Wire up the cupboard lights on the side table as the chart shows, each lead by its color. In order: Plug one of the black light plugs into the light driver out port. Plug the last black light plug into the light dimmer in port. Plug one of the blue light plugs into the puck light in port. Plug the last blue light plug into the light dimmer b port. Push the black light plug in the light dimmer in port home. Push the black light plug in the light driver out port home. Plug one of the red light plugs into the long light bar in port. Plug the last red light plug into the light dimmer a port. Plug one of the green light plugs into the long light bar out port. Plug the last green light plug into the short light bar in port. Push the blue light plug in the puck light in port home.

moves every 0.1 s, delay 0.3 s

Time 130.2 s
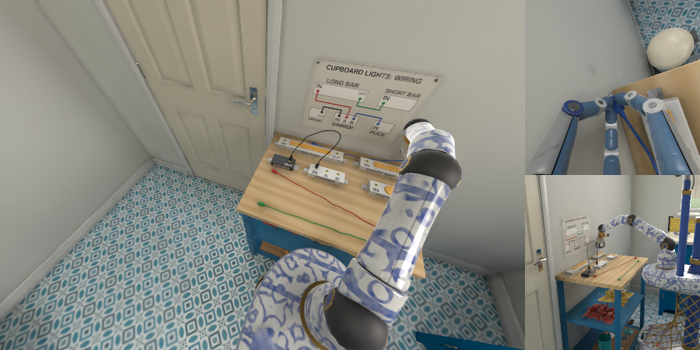C552 R666640384557580521420559490006t500493644i513504645m489504645e587566306

R491458482518516515500t500501500i486497493
R493458484517517516500
R495457488517517516500i485497493m513497494
R496457492516517517500
R497457493516517517500m513498494
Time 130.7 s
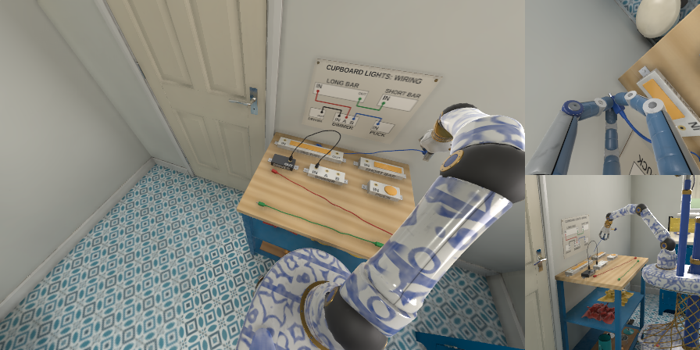C552 R661618375545583532412536530006t500492644i513505645m489504645e585550290

R498457496516518518500
R498457499515518518500i485498493
R498460501514517519500
R496462503514517519500m513497493
R494463506513517519500
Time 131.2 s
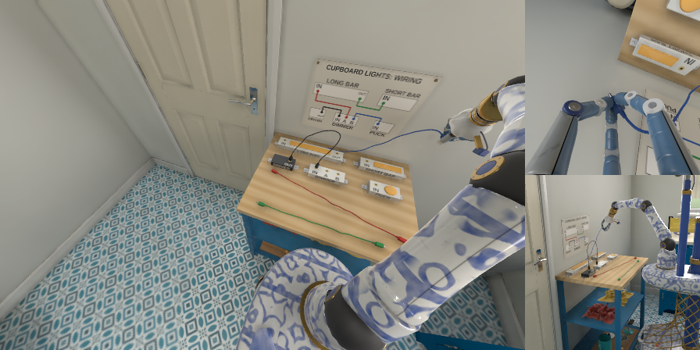C552 R659596372531584544421497562006t500492644i513505646m489505645e586546283

R491465508512517520500i485498493
R487471512512516521500m513498493
R482477514512516521500t501500500i485499493
R473484518511516521500
R465490521509515520500
